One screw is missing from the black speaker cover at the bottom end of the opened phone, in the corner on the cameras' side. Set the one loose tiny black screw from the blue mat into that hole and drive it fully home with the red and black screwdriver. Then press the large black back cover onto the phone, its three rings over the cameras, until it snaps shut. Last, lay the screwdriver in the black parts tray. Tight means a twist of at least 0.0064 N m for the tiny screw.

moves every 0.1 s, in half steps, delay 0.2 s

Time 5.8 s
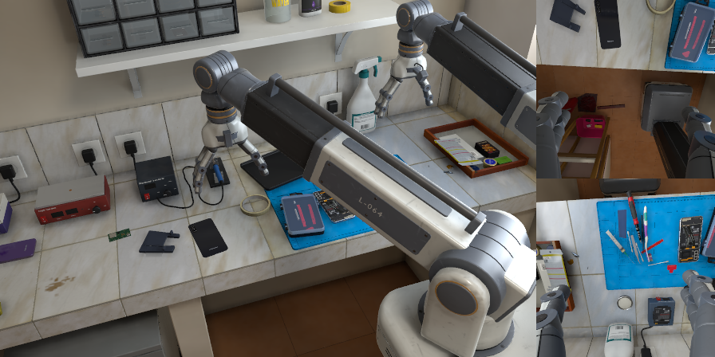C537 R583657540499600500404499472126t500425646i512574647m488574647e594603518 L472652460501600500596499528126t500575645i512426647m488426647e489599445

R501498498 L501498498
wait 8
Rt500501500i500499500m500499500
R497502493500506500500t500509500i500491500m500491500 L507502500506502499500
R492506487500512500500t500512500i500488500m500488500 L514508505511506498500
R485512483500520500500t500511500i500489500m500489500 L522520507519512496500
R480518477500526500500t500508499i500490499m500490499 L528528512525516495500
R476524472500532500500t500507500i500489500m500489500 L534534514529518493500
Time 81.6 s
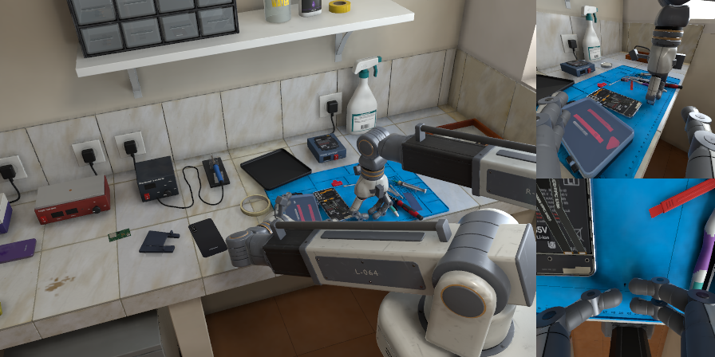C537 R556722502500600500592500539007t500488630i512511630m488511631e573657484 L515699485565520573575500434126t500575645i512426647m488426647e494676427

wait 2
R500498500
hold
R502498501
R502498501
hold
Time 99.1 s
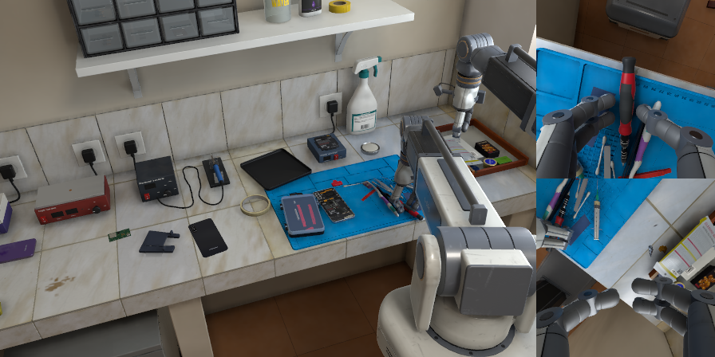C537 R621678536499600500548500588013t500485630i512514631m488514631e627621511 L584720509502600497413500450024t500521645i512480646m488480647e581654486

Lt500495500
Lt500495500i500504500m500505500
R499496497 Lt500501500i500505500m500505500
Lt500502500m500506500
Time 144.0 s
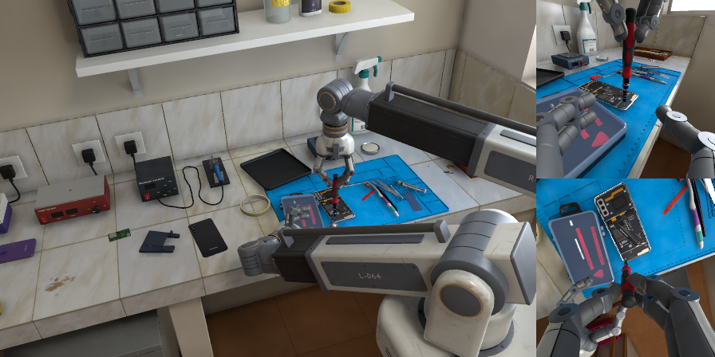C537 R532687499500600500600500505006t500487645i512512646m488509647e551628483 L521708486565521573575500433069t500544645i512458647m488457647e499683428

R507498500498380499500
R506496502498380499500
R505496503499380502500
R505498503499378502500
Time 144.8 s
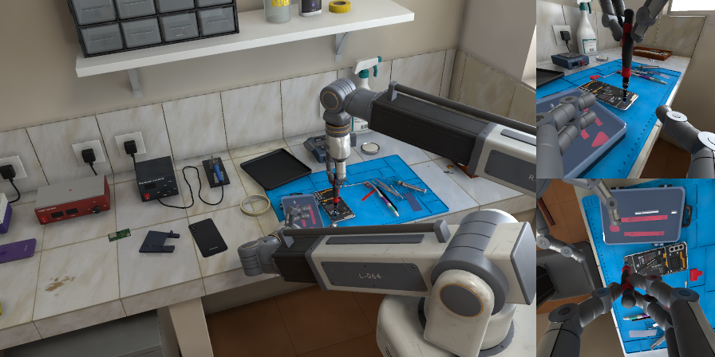C537 R533687500500600500476500597006t500487645i512512646m488509647e553628484 L521708486565521573575500434069t500544645i512458647m488457647e499683428

R499498504500380500500
R499498502498380499500
R499498502498380499500
R497496501499378502500
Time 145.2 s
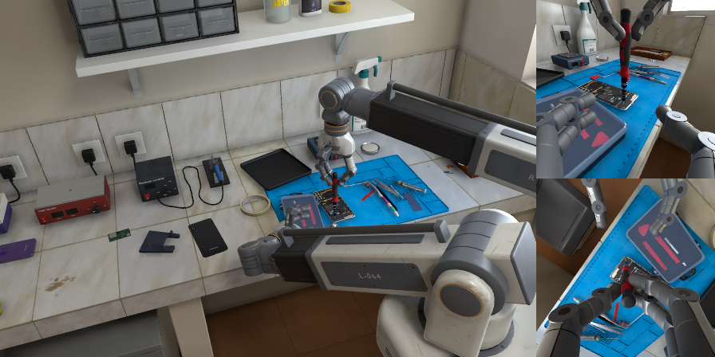C537 R533687501500600500410500544006t500487645i512512646m488509647e552628485 L521708486565521573575500433069t500544645i512458647m488457647e499683428

R497496501499378502500
R497496498500380500500
R498498496498380499500
R498498496498380499500
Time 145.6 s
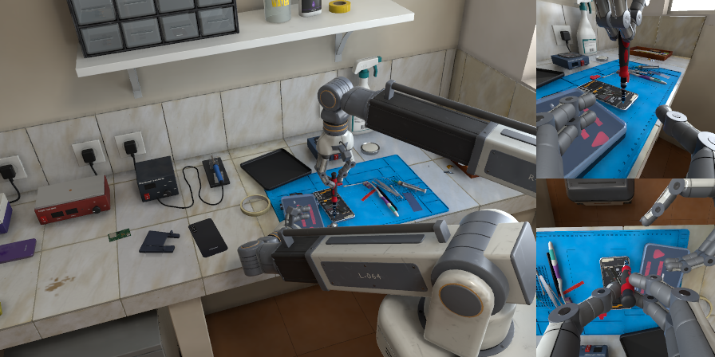C537 R532687502500600500409500459006t500487645i512512646m488509647e551628485 L521708486565521573575500434069t500544645i512458647m488457647e499683428

R498498496500380500500
R499496494500380500500
R499496494500380500500
R502498494498380499500
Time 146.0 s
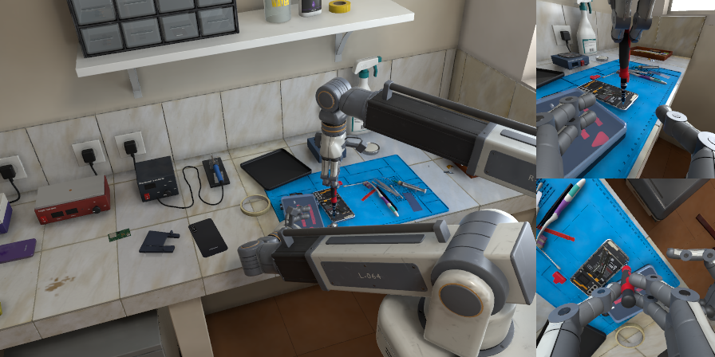C537 R531687501500600500463500407006t500487645i512512646m488509647e550628485 L521708486565521573575500434069t500544645i512458647m488457647e499683428

R502498494498386499500
R502498497499428502500
R501496498499472502500
R503496499
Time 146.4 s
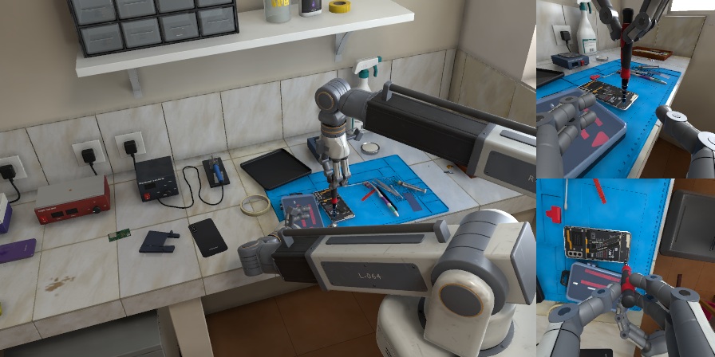C537 R531687500500600500552500415006t500487645i512512646m488509647e550628484 L521708486565521573575500434069t500544645i512458647m488457647e499683428

hold
hold
R503498499
R506500499
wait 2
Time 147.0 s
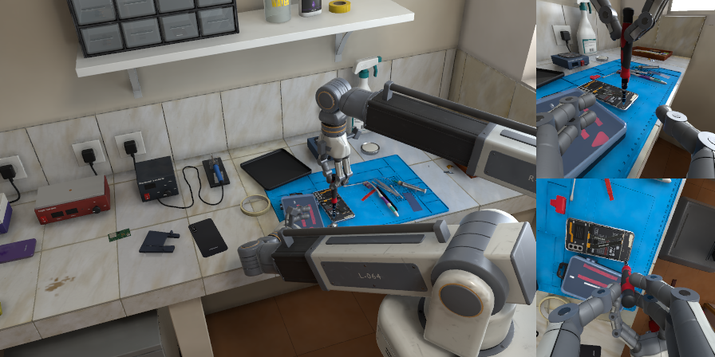C537 R531687500500600500556500417006t500487645i512512646m488509647e550628484 L521708486565521573575500434069t500544645i512458647m488457647e499683428

R501500498
R501502498
R501504498
R501502498
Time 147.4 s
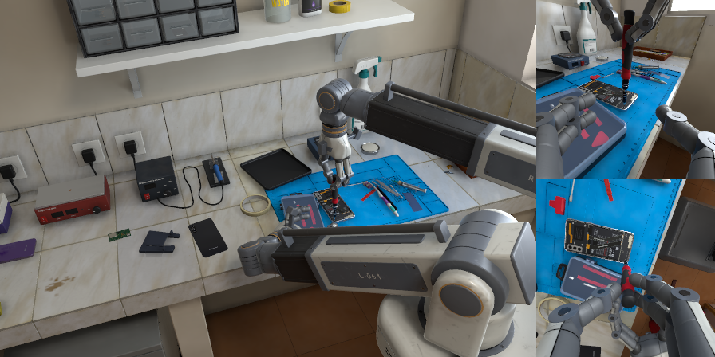C537 R531687500500600500556500417006t500487645i512512646m488509647e551629484 L521708486565521573575500434069t500544645i512458647m488457647e499683428

hold
hold
R503496499
R503492499
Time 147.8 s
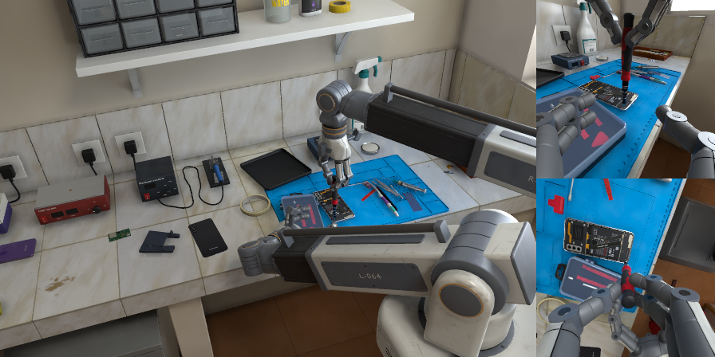C537 R531688500500600500556500417006t500487645i512512646m488509646e551629484 L521708486565521573575500433069t500544645i512458647m488457647e499683428

R502492501
hold
R500500500
hold
